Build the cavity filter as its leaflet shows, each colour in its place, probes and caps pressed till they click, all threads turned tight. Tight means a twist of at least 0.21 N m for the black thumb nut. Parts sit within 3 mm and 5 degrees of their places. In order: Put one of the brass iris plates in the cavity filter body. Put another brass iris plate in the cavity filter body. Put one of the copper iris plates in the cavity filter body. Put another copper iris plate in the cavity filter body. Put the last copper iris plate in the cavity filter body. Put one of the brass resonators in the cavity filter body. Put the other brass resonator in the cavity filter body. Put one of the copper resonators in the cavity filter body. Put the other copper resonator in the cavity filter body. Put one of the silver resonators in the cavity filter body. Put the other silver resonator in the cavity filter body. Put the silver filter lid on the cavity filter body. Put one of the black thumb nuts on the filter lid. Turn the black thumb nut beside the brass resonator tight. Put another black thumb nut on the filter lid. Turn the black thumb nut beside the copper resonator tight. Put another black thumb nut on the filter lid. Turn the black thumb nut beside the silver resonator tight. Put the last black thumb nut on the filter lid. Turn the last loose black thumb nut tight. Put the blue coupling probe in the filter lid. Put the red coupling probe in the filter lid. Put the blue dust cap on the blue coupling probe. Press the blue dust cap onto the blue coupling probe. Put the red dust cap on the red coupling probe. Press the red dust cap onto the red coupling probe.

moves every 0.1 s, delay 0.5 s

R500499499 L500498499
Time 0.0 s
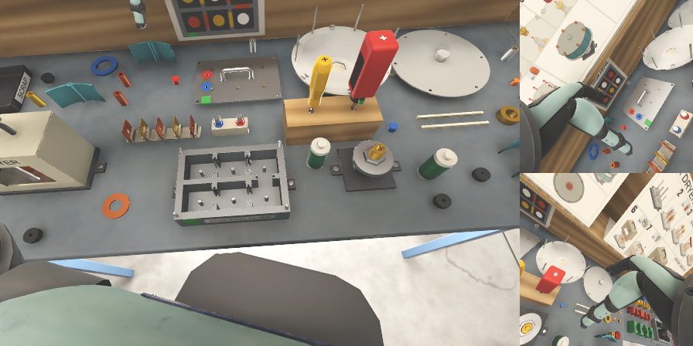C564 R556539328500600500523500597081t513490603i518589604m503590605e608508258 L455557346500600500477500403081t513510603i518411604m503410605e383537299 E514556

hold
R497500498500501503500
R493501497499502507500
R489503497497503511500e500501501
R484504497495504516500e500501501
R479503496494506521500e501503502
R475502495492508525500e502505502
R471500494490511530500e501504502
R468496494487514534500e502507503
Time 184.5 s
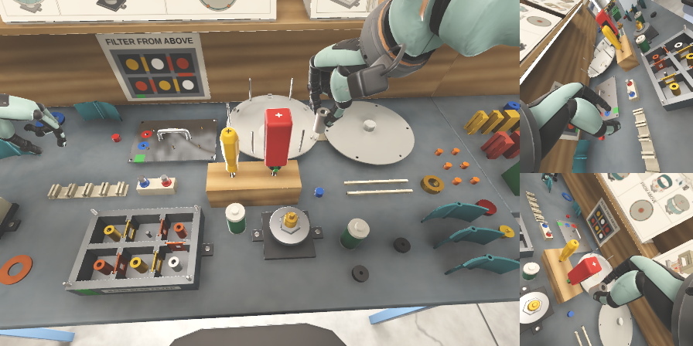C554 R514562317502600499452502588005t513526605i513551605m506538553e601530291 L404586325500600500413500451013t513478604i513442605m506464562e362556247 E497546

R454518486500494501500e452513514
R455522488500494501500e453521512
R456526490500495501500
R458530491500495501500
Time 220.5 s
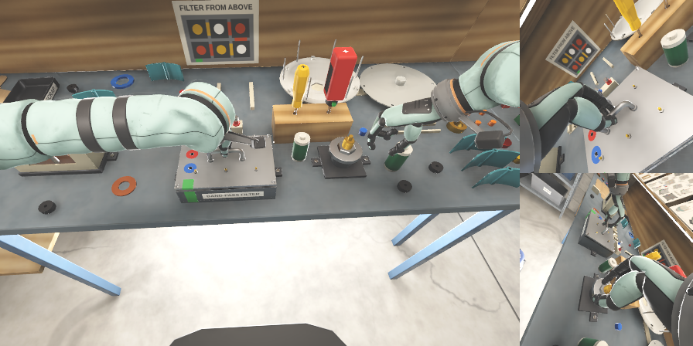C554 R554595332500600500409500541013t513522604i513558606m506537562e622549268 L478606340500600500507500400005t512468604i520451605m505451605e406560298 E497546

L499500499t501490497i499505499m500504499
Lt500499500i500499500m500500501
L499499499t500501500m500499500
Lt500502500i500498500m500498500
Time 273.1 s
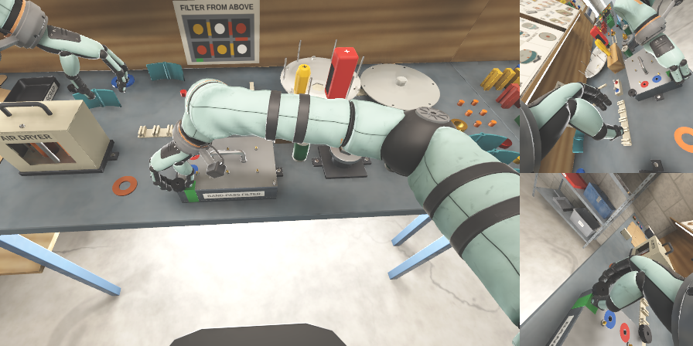C554 R455611322500600500400500494025t513518604i520555605m505555606e549567309 L424577352500600499413499451040t513487605i520434605m505434605e377544276 E497546

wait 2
R502499499500514500500
R502499499500528500500
R502498499500532500500t502513497i499494498m500492497
R502498499500532500500t504515496i498493498m500491497
R501499499500533500500t505517495i498492497m499489496
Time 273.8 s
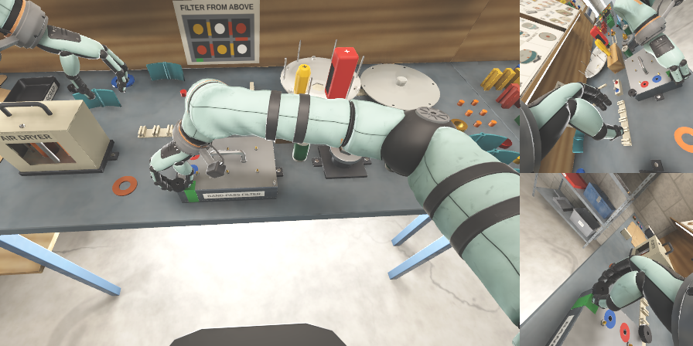C554 R455611322500600500400500494021t513521604i520554605m505554605e549567309 L424577352500600499413499451040t513487605i520434605m505434605e377544276 E497546

R502499499500533500500t505518495m499488495
R502498500501533500500
R503498500501533500500t504516495
R503498500500533500500
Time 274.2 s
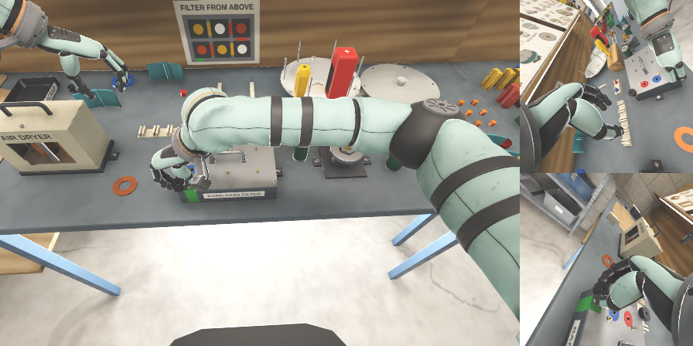C554 R455611322500600500404500527021t511521604i521554605m505555605e551563310 L424577352500600499413499451040t513487605i520434605m505434605e377544276 E497546

R503499500500533500500
R504498500500533500500t507516495m499486494
R504498500500531499500
R504498499501520499500
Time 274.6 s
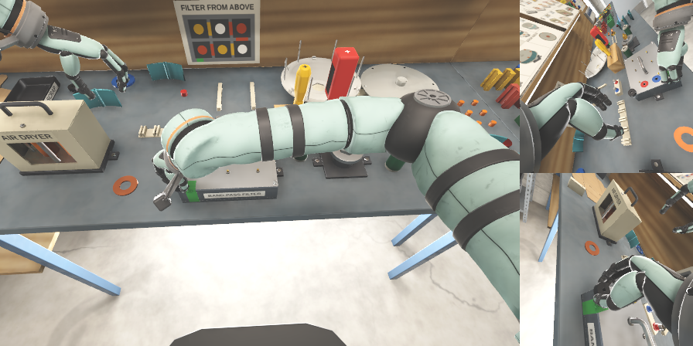C554 R455611322500600500428500570019t511523604i520552604m506555606e546561310 L424577352500600499413500451040t513487605i520434605m505434605e377545276 E497546

hold
Rt510516495
hold
R502498499500500500500
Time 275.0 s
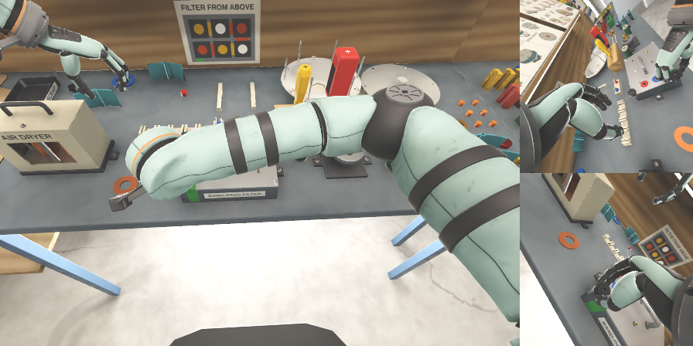C554 R455611322499600500470500595018t509523603i520552604m506557606e537558309 L424577352500600499413499451040t513487605i520434605m505434605e378544276 E497546

Rt510516495m497484493
hold
hold
R501498499500500500500
